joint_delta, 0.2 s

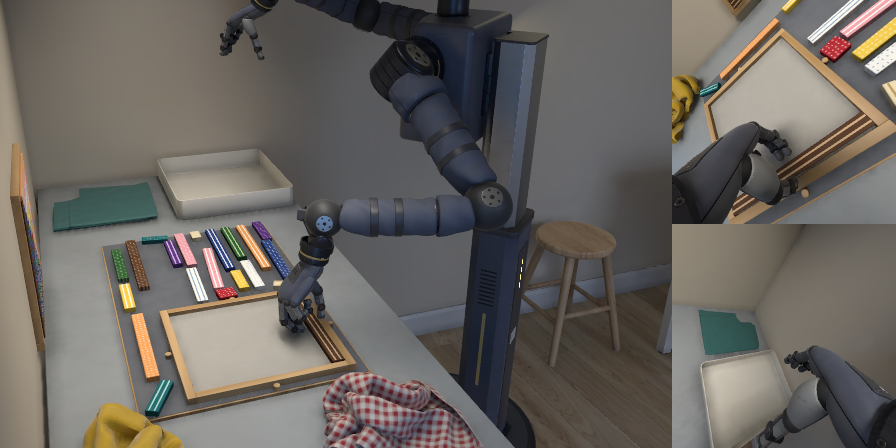R joints 95 12 -71 80 -123 95 -119, 622 4 430, 0 0 -100, 100 0 0, 96, tips 15 -12 123, 21 106 124, 4 106 125, -13 107 122, -28 104 102. L joints -51 16 50 120 39 -75 20, 123 511 36, -25 -27 -93, -61 -71 37, 31, tips 15 -24 125, 24 -70 126, 7 -70 126, -10 -41 65, -22 -39 59. Torso joints 782. Base. Camera -517 1609 804, 43 -81 -40, -88 -47 1

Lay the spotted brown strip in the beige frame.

R500501500501500500500500 L494490499509497503500501t500500500i500500500m500500500r500500500l500500501 B500500500
